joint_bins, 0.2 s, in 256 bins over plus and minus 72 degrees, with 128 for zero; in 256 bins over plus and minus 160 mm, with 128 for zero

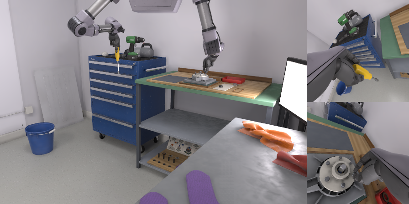R joints -6 18 101 37 -61 -25, 442 -307 945, 0 7 -100, 90 43 3, 0, tips 15 37 124, 21 55 125, 5 45 65, -12 43 57, -28 39 52. L joints -36 40 139 7 -67 44, 321 361 1088, 0 0 -100, -98 -17 0, 20, tips 15 -28 124, 22 -63 125, 5 -62 125, -12 -43 56, -28 -40 50. Torso joints 663. Base. Camera -1446 -301 1243, 94 20 -29, 21 -98 1

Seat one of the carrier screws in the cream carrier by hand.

128 128 129 128 128 129 0 128 128 128 128 128 128 128 128 128 128 128 128 128 128 128 128 128 128 128 128 128 15 128 128 128 128 128 128 128 128 128 128 128 128 128 128 128 128 128 128 128
